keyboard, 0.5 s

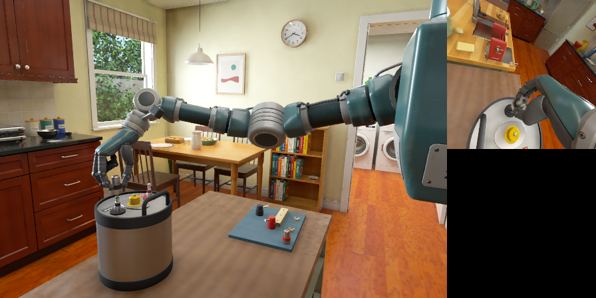R -261 223 675, 8 99 -12, -82 0 -57, 18, tips 15 30 124, 24 62 125, 6 62 125, -10 42 56, -22 42 51. Base. Camera 1310, 0 19 98, 100 -2 0

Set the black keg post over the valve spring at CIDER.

> a1 f2 j1 x15
